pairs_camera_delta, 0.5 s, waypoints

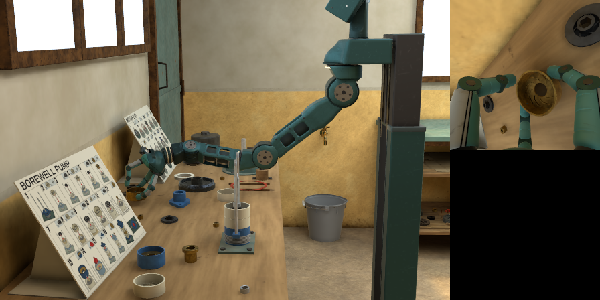R -323 134 1936, -66 75 -5, 70 63 33, 62, tips 0 -24 147, 41 23 152, -41 24 152. Base. Camera 565, -2 -98 -20

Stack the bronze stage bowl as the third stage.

position x=+51 y=-42 z=-29 rotation rx=+0.0 ry=-1.8 rz=-0.3 grip=-15 thumb thumb_x=+0 thumb_y=+0 thumb_z=+0 index index_x=-29 index_y=-16 index_z=-9 middle middle_x=+28 middle_y=-17 middle_z=-9 | base forward=+0 left=+0 turn_left=+0.0
